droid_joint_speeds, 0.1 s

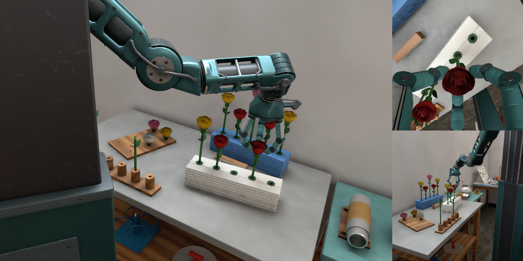R joints 102 41 55 37 -80 112, 36 -542 183, 0 0 -100, -82 57 0, 37, tips 0 -26 152, 24 14 152, -24 14 152. Torso joints 784. Base. Camera -537 -71 583, 80 -38 -46, -39 -92 8

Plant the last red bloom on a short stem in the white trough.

[0.00, 0.00, -0.10, 0.01, 0.08, -0.06, 0.85, 0.000, 0.000, 0.000, 0.000, 0.000, 0.000, 0.000, 0.000, 0.000, 0.000, 0.000, 0.000, 0.00]
